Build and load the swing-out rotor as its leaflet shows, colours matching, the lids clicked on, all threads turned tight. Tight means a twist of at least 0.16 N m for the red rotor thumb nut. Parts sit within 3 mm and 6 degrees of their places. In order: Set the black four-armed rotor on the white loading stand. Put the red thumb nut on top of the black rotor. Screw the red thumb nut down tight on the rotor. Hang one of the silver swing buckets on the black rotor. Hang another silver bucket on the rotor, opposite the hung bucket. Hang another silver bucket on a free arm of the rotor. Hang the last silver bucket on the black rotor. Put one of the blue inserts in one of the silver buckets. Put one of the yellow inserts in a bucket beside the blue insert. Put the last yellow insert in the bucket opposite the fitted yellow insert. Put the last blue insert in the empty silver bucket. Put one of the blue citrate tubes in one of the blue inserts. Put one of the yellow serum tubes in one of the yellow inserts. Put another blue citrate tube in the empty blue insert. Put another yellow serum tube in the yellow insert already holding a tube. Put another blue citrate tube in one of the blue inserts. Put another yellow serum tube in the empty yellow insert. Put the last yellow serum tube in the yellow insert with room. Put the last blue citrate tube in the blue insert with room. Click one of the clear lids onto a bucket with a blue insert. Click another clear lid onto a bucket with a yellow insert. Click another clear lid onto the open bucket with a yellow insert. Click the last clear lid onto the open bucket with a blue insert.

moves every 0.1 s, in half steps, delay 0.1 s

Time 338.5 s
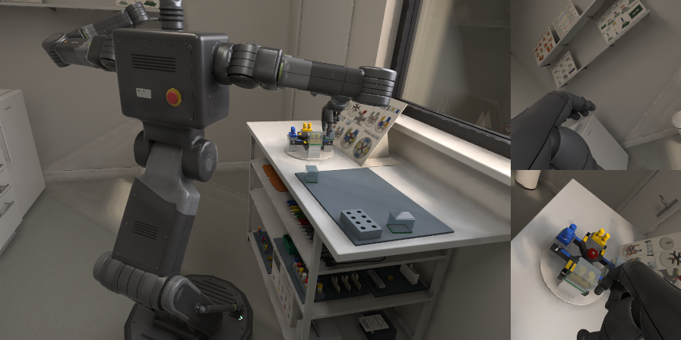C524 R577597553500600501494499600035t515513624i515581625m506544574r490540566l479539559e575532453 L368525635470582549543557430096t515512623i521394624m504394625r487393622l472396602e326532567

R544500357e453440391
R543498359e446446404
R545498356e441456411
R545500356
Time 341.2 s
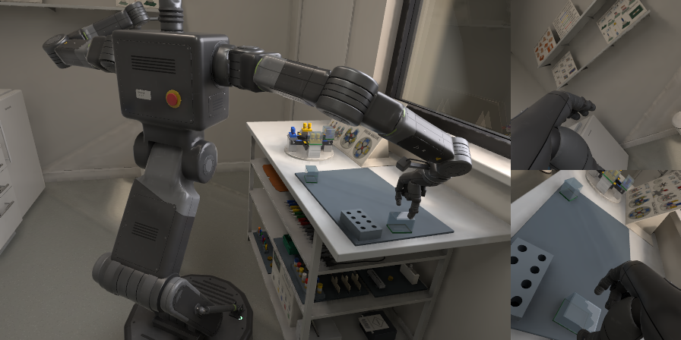C524 R609615449500600500493500600035t515513624i515581625m506544574r490540566l479539560e547533414 L368525635470582549543557430096t515512623i521394624m504394625r487393622l472396602e326533568

R498504501
R498510501
R499522503
R499530503t500503500i500497500
R499536503t500505500i500495500e503532505
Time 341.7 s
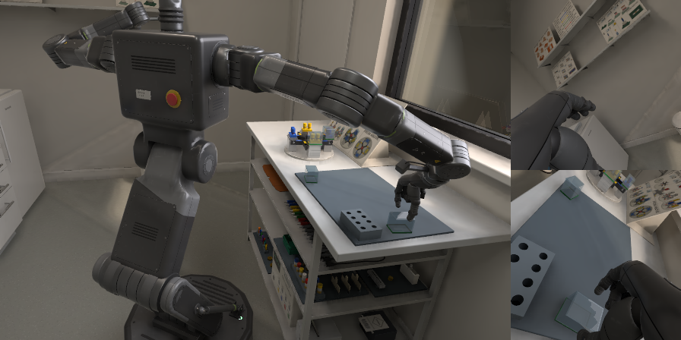C524 R609619449500600500493500600035t515513624i515581625m506544574r490540566l479539560e548536415 L368525635470582549543557430096t515512623i521394624m504394625r487393622l472396602e326533568

R501536502t500505500i500495500e498534505
R501528502t500504500i500495500e497534504
R501518502t500503500i500496500e496524502
R499508503t500503500i500496500
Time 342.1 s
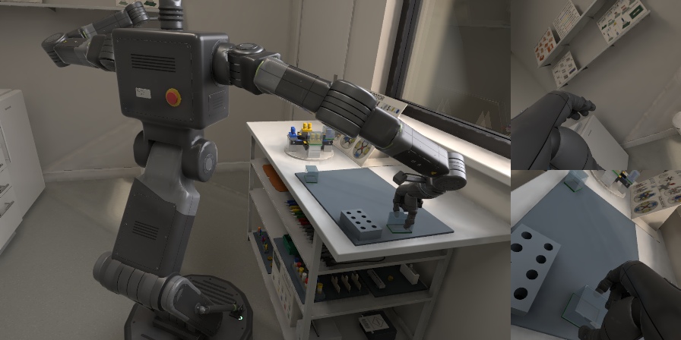C524 R609626449500600500493500600025t515519624i515574625m506544574r490540566l479539560e548542416 L368525635470582549543557430096t515512623i521394624m504394625r487393622l472396602e326532568

Rt500503500i500496500
R498498501t500504500i500501500
Ri501496500
Rt501513497i502486497m500500497r500500497l500500498
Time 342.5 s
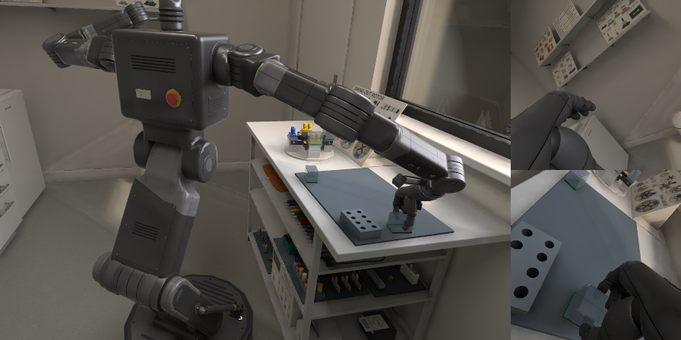C524 R609626449500600500493500600023t515521624i515574625m506544574r490540566l479539560e548542416 L368525635470582549543557430096t515512623i521394624m504394625r487393622l472396602e326532568

R499492503t502521495i503476494l501500497
R499478503t502524494i503476493m500500497r500500497
R498454510t502525493i503475492m500500497r500500497l501501497
R495424521t502526493m500500497r500500497
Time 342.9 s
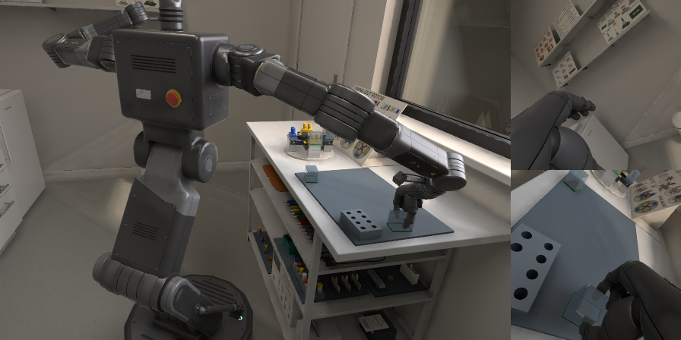C524 R609622449500600500493500600021t516522624i515571625m507544570r490540562l479540556e547540415 L368525634470582549543557430096t515512623i521394624m504394625r487393622l472396602e326532568

R489402544m500500497r500500497l500500498
R482386570m500500497r500500497l500500498
R475390600
R469408624m500500497r500501498l500501498
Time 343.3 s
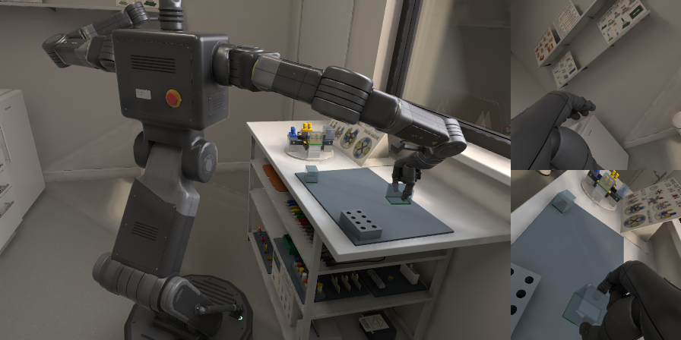C524 R605599464500600500493500600021t516522624i515571625m507544566r490540559l479540553e544530411 L368525634470582549543557430096t515512623i521394624m504394625r487393622l472396602e326532568

R465436639
R464466644
R465486646m500501498r500501499l500501499
R464496644
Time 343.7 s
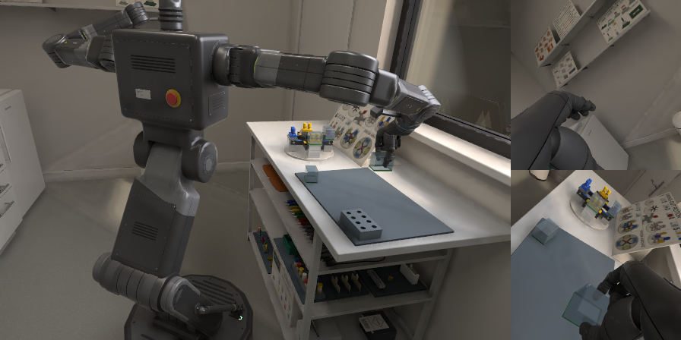C524 R599593489500600499493501600021t516522624i515571625m507544564r490541558l478541552e550524416 L368525635470582549543557430096t515512623i521394624m504394625r487393622l472396602e326533568

R465498643
R463498643r499501499
R465498642
R465500642
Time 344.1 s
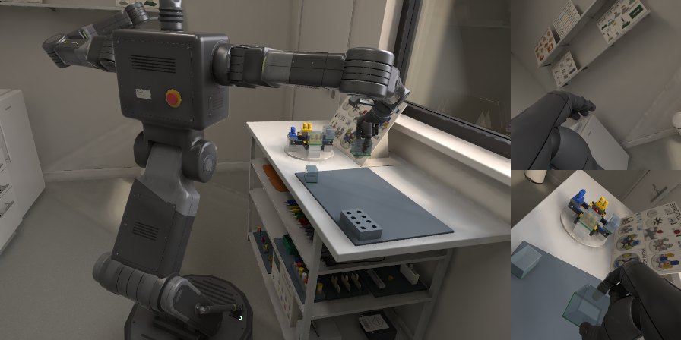C524 R592593517500600499493500600021t516522624i515571625m507545563r490542556l478542551e562524429 L368525635470582549543557430096t515512623i521394624m504394625r487393622l472396602e326532568

R464500644
R464498644
R465498643
R465498642
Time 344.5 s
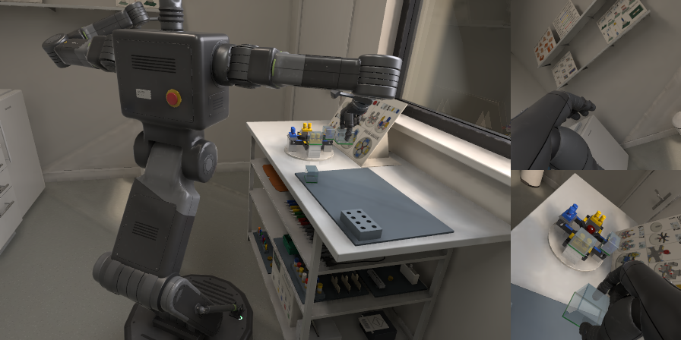C524 R585593546500600500493500600021t516522624i515571625m507545563r490542556l478542551e573529448 L368525635470582549543557430096t515512623i521394624m504394625r487393622l472396602e326532568

R464498644e536526623
R463498643e525522629
R466496641
R464500640
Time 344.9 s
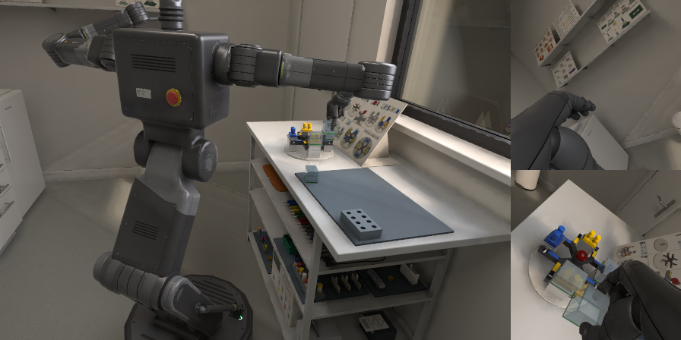C524 R577593575500600499493500600021t516522624i515571625m507545563r490542556l478542551e579535474 L368525635470582549543557430096t515512623i521394624m504394625r487393622l472396602e326532568

R465498639
R464498640
R466498636
R467498629e459506626
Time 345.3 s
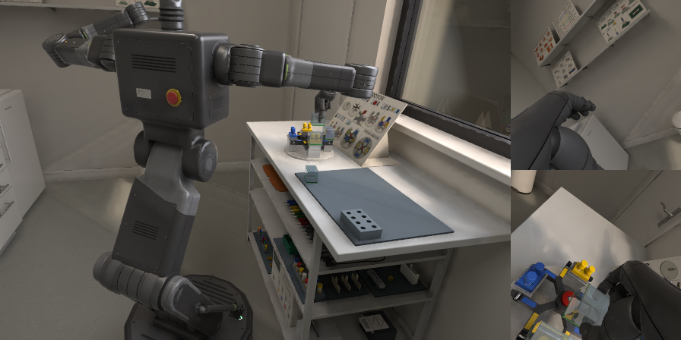C524 R570593603499600499493501600021t516522624i515571625m507545563r490542556l478542551e575539502 L368525635470582549543557430096t515512623i521394624m504394625r487393622l472396602e326532568

R473500610e455502610
R478506585
R489514553
R495522525
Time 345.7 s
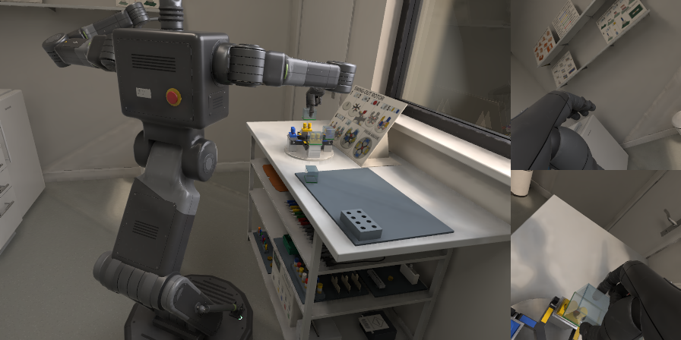C524 R565595622500600499493501600021t516522624i515571625m507545563r490542556l478542551e567540521 L367525636470582549543557430096t515512623i521394624m504394625r487393622l472396602e326532567

R501518506
R502510499
hold
hold
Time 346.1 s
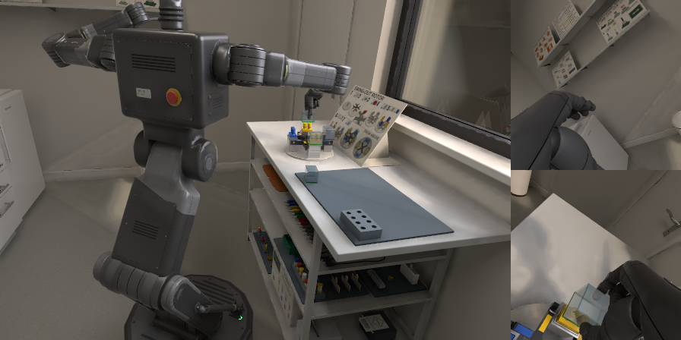C524 R565597623500600500493500600021t516522624i515571625m507545563r490542556l478542551e565541522 L368525635470582549543557430096t515512623i521394624m504394625r487393622l472396602e326532567

hold
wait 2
R503496492
hold
hold
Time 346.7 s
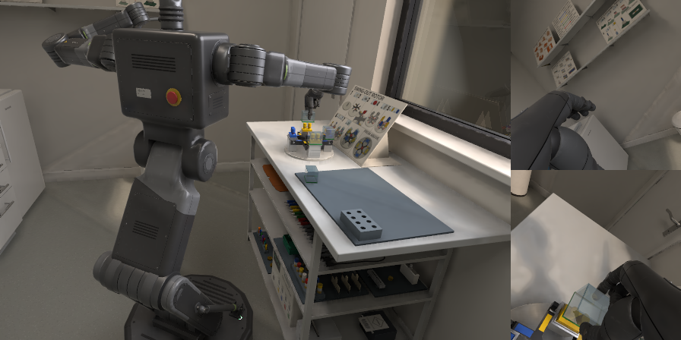C524 R565597623500600500493500600021t516522624i515571625m507545563r490542556l478542551e566541521 L368525635470582549543557430096t515512623i521394624m504394625r487393622l472396602e326532567

hold
R499498498
R501502497500498500500
R501508497
R501516497
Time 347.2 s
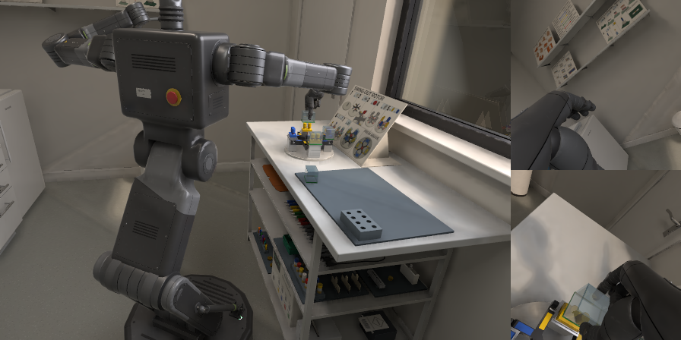C524 R565598623500600500492500600021t516522624i515571625m507545563r490542556l478542551e566542522 L368525635470582549543557430096t515512623i521394624m504394625r487393622l472396602e326532567

R501524497
R501532497
R501538497
R501536497
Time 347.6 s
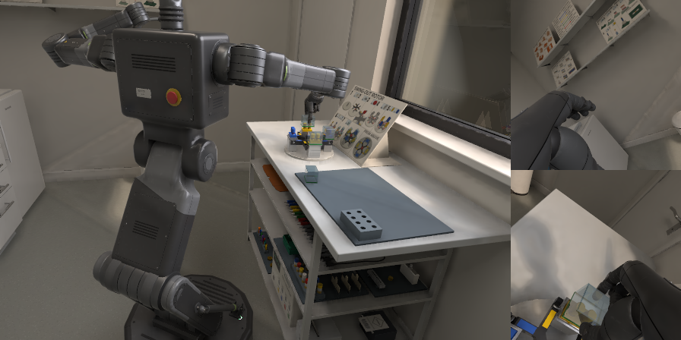C524 R565606623500600500492500600021t516522624i515571625m507545563r490542556l478542551e565545522 L368525635470582549543557430096t515512623i521394624m504394625r487393622l472396602e326532567

R501530497
R499520498
R499512498
R501506497
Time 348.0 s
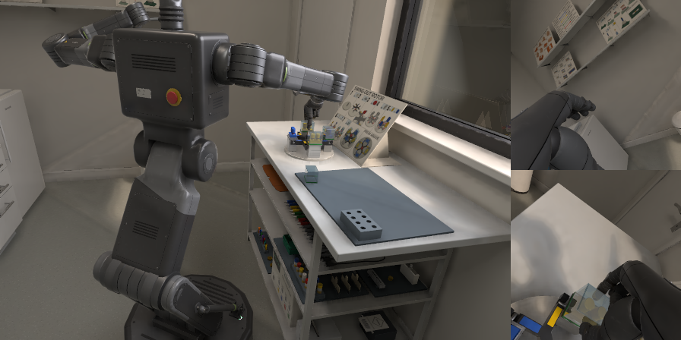C524 R565610623500600500492500600021t516522624i515571625m507545563r490542556l478542551e564547523 L368525635470582549543557430096t515512623i521394624m504394625r487393622l472396602e326532567

hold
hold
R501504497
R501510497
R501516497
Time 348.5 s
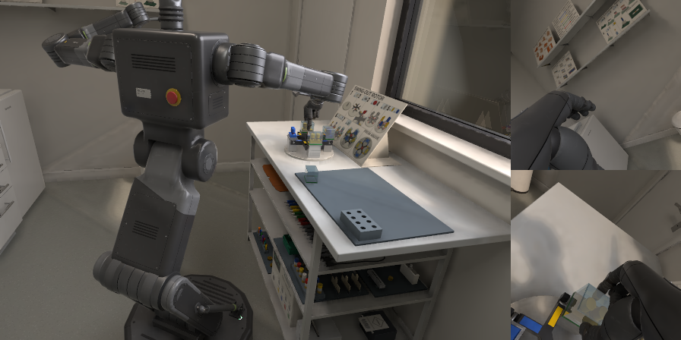C524 R565610623500600500492500600021t516522624i515571625m507545563r490542556l478542551e563548523 L367525635470582549543557430096t515512623i521394624m504394625r487393622l472396602e326532567

R501524497
R501530497
R502536495
R502536495
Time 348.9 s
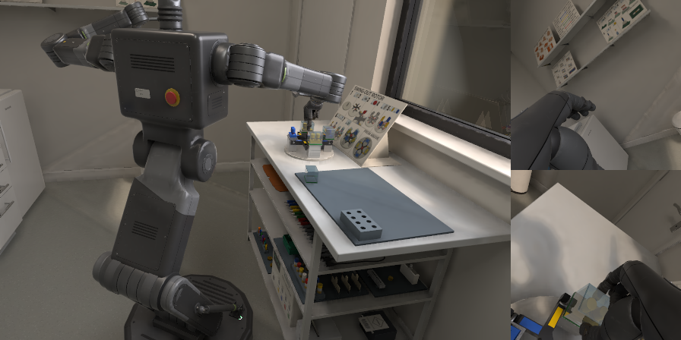C524 R565611623500600501493499600021t515521624i515570624m507545563r490542556l478542551e563549523 L367525634471582549543557430096t515512623i521394624m504394625r487393622l472396602e326532567

hold
hold
R502536495
R502540495
R502542495
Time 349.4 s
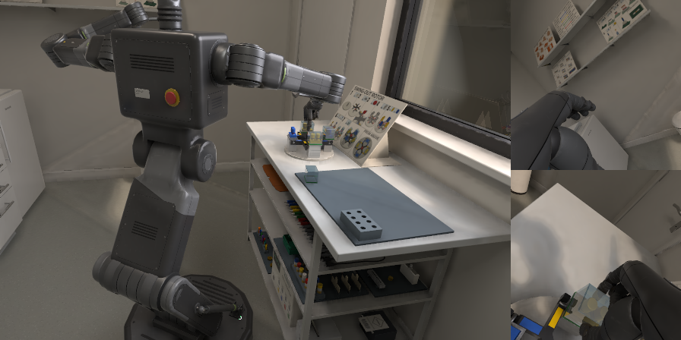C524 R565611623500600501492499600021t515521624i515570624m507545563r490542556l478542551e563549523 L367525634471582549543557430096t515512623i521394624m504394625r487393622l472396602e326532568

R502544495
R502544495
hold
hold
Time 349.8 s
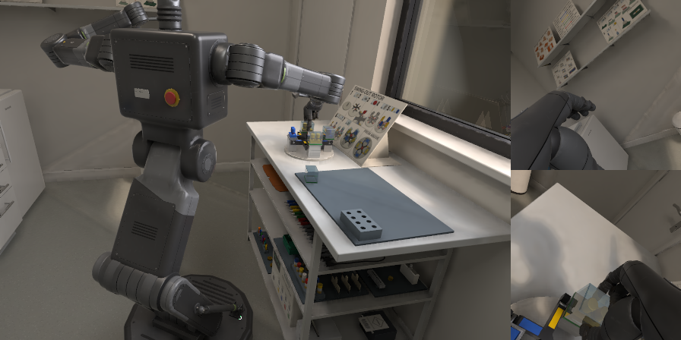C524 R565611623500600502493498600022t515520624i515569624m507545563r490542556l478542551e562549524 L367525634471582549543557430096t515512623i521394624m504394625r487393622l472396602e326532568

R503530492e502502495
R503516492t502521495i503483496r500501499
R502508495t501507499i501494499r500501500
R502500495t500499500i500499500r500499500
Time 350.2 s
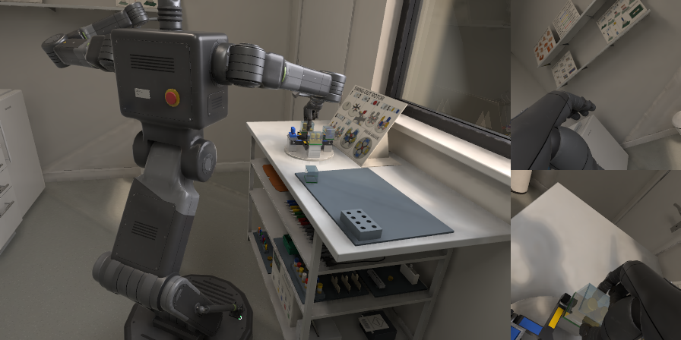C524 R565611623500600501492499600022t515520624i515570624m507545563r490543556l478542551e563548523 L367525635470582549543557430096t515512623i521394624m504394625r487393622l472396602e326532568

R501498493t500498500i500501500r500499500
R502496495t500498500i500501500
R502496495t500498500i500501500
R501492497t500495500i500505500m500500502r500500501l500499501
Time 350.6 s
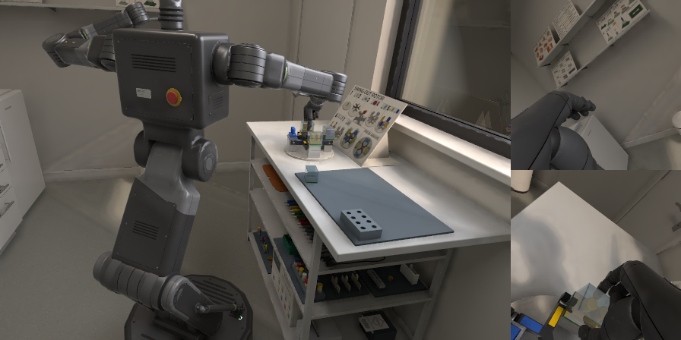C524 R565611623500600500492500600026t515518624i515573624m507545563r490542556l478542551e564547523 L367525635470582549543557430096t515512623i521394624m504394625r487393622l472396602e326532567

R501482497t500495500i500508501m500499506r500498503l500500503
R501468497i500507501m500498507r500499506l501498505
R501446497m500499507l500499503
R498432496i500501500m500500505r500500503l501498503
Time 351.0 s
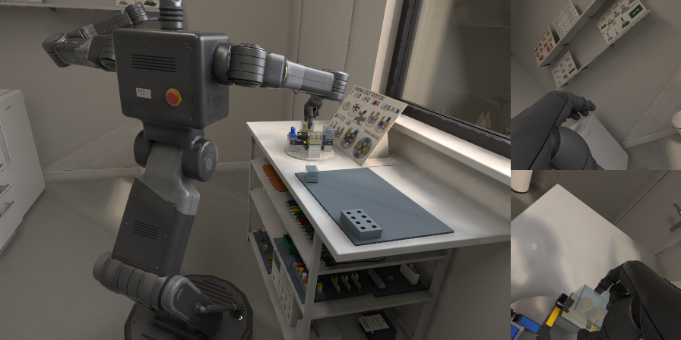C524 R565605623500600500492500600034t515513624i515581625m507543570r490540562l478540556e565545522 L368525635470582549543557430096t515512623i521394624m504394625r487393622l472396602e326532568

R498438487501494502500m500501504r500500502l501499503
R499460471500488500500r500500502
R497482445500476500500r500500502e527490452
R495492420500466500500r500500502l500500501e535496433
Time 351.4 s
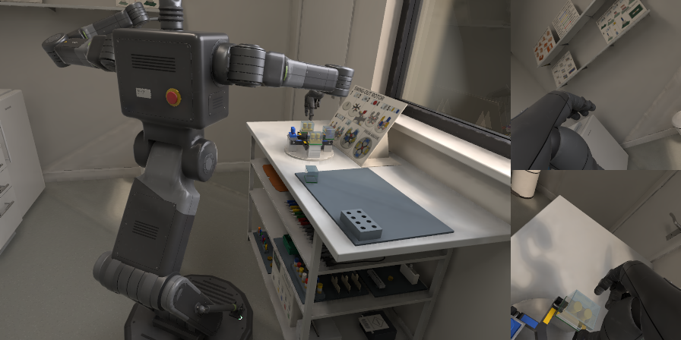C524 R565596618500600500484500599035t515513624i515581625m507544574r490540564l479539559e568541517 L367525635470582549543557430096t515512623i521394624m504394625r487393622l472396602e326532567

R492498392501454502500l500500501e539502413
R490500375500446500500e535508401
R489500364500440500500e530500401
R488502362498440501500
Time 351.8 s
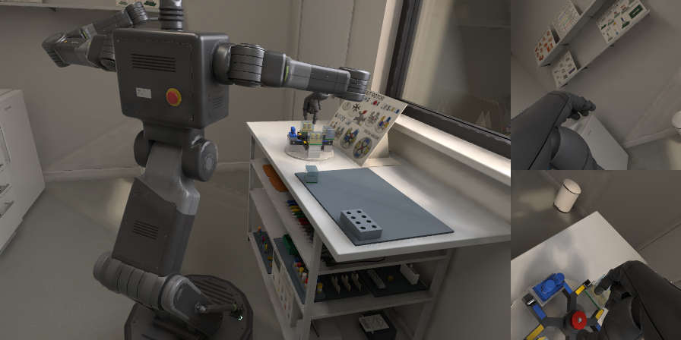C524 R563596595501600501452500588035t515513624i515581625m507544574r490540566l479539559e576542498 L368525635470582549543557430096t515512623i521394624m504394625r487393622l472396602e326532567

R488500362499438503500
R488500362499438503500
R489506364498440501500
R489514364498440501500
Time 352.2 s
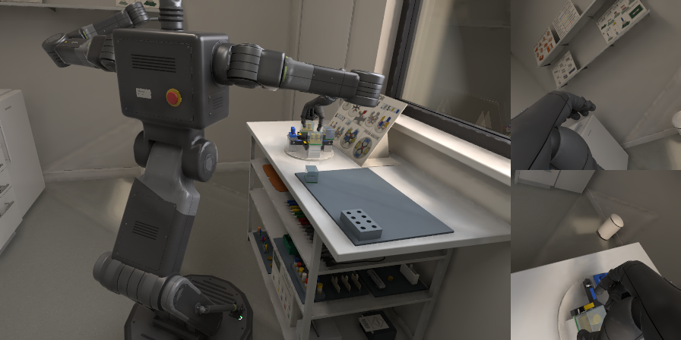C524 R561597568501600501420500560035t515513624i515581625m507544574r490540566l479539559e578540479 L368525635470582549543557430096t515512623i521394624m504394625r487393622l472396602e326532568

R488528367498440501500
R488540367498440501500
R488552371498442501500
R489558382498446501500
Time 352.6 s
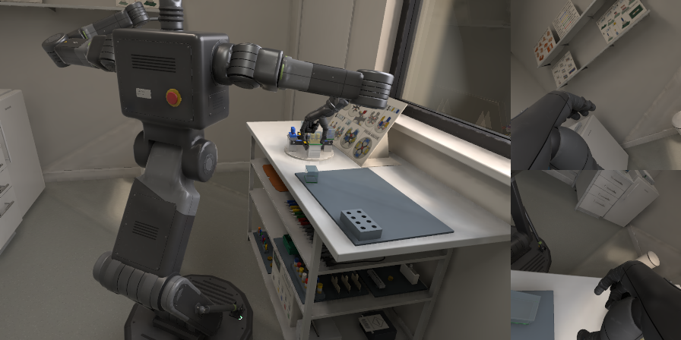C524 R558604542501600501403500524035t515513624i515581625m507544574r490540566l479539559e577538465 L368525635470582549543557430096t515512623i521394624m504394625r487393622l472396602e326532568

R491558403498456501500
R495550428498468501500
R498534461498482501500
R499522480498492501500
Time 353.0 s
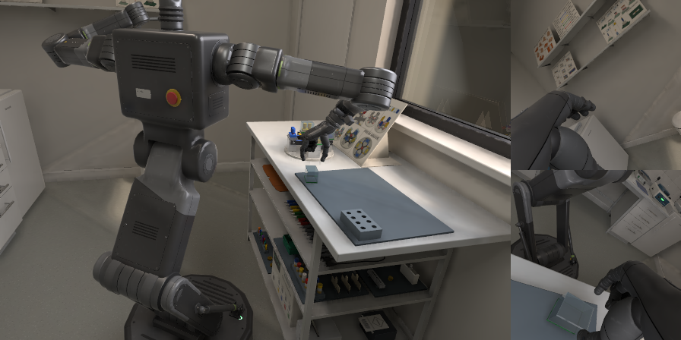C524 R557614526500600501400500500035t515513624i515581625m507544574r490540566l479539559e576538460 L368525635470582549543557430096t515512623i521394624m504394625r487393622l472396602e326532568

hold
hold
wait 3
R499500503
R498500505
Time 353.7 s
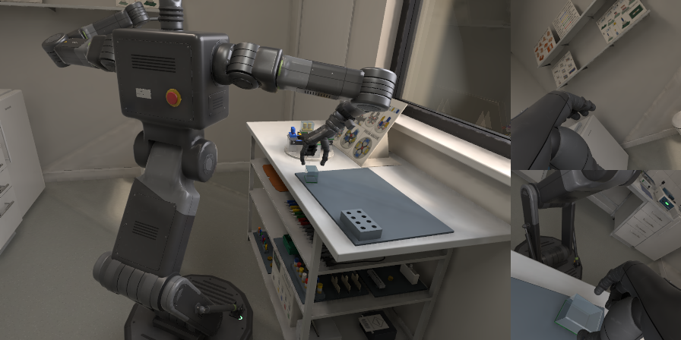C524 R557615525500600500400500499035t515513624i515581625m507544574r490540566l479539559e576538460 L368525635470582549543557430096t515512623i521394624m504394625r487393622l472396602e326532568

R500500504
hold
R501500502500498500500
hold
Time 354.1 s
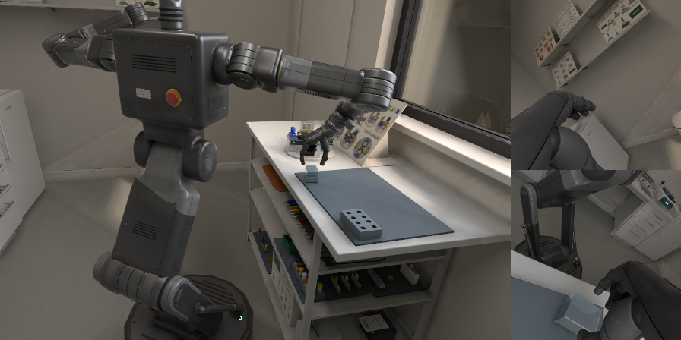C524 R557615526500600500400500499035t515513624i515581625m507544574r490540566l479539559e576538460 L368525635470582549543557430096t515512623i521394624m504394625r487393622l472396602e326532568

hold
R500502500
R500510500
R500522500
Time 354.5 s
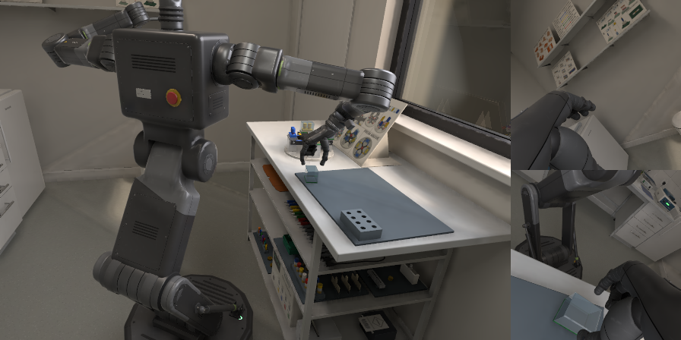C524 R557616526500600500400500499035t515513624i515581625m507544574r490540566l479539559e576539460 L368525635470582549543557430096t515512623i521394624m504394625r487393622l472396602e326532568

R500532500t500502500i500498500e502506513
R500538500t500505500i500495500e502506513
R500536500t500505500i500495500
R498530501t500504500i500495500
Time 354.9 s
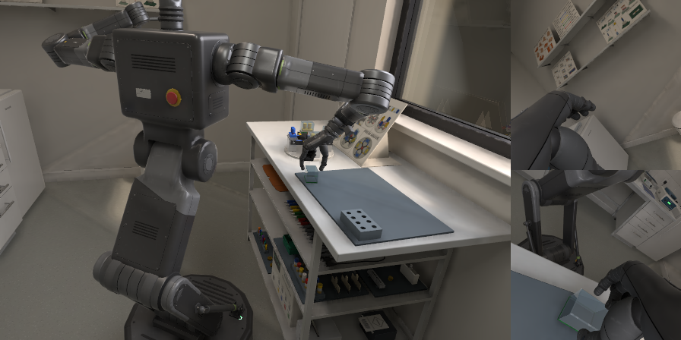C524 R557622526500600500400500499030t515516624i515578625m507544574r490540566l479539559e577540463 L368525635470582549543557430096t515512623i521394624m504394625r487393622l472396602e326532568

R500520500t500504500i500495500
Ri500495500
Rt500504500i500495500
Rt500502500i500497500
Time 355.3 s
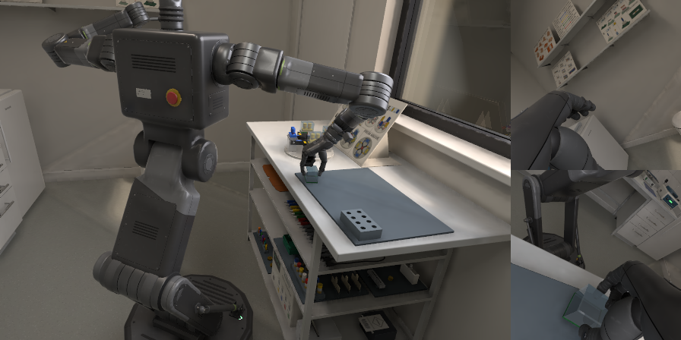C524 R557626526500600500400500499024t515519624i515572626m507544574r490540566l479539559e577541464 L368525635470582549543557430096t515512623i521394624m504394625r487393622l472396602e326532568

Rt501512498i502488497m500500498r500500498l500500499
Rt502522495i503479494m500500497r500500497l501500497
R500494500t502526493i503476492m500500497r500500497
R500482500i503477493m500500497r500500497l501501497
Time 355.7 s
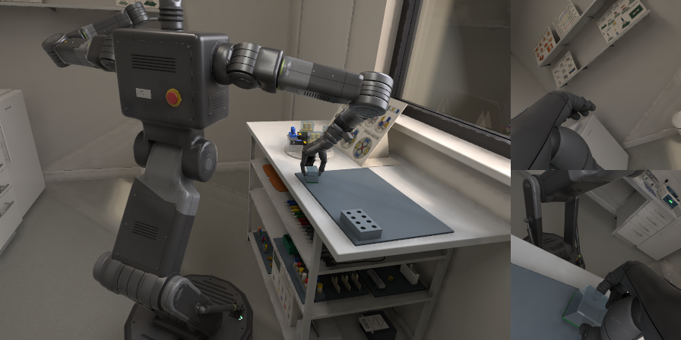C524 R557626526500600500400500499021t516521624i515570625m507544571r490540563l479539557e577541464 L368525635470582549543557430096t515512623i521394624m504394625r487393622l472396602e326532568

R499458507t502526493i504475493m500500497r500500497
R498430519m500500497r500500497l500500498
R494406541i503475492m500500497r500500497l500500498
R490392568
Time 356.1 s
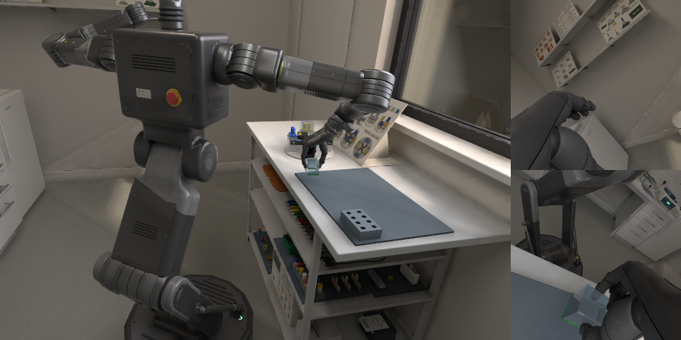C524 R557614530500600500400500499021t515521624i517570626m507544567r490540559l479539554e577539463 L368525635470582549543557430096t515512623i521394624m504394625r487393622l472396602e326532568

R486394595500498500500m500500497r500501498l500501498
R482408624500496500500e508512604
R481436638498496501500t503526493m500500497r500501498l500501498e502512631
R478464646498496501500
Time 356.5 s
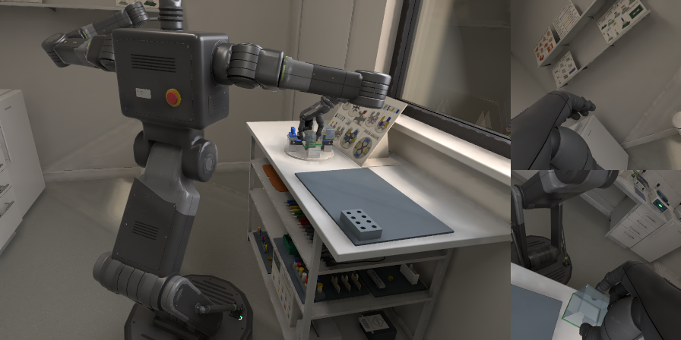C524 R553595552500600500400500497021t515521624i517570626m507544564r490541557l478541552e578540481 L368525635470582549543557430096t515512623i521394624m504394625r487393622l472396602e326532567

R479488643
R478500642502496499500t504526493m500501499r500502499l500501499
R480506641
R481510633502496499500
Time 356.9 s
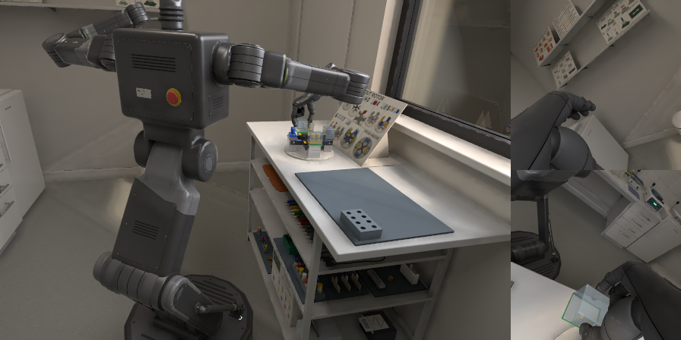C524 R549594581499600499400499494022t516521624i517570626m507545562r490543556l478542551e571544511 L368525635470582549543557430096t515512623i521394624m504394625r487393622l472396602e326532568

R484512614
R487512590
R492510558
R498506530
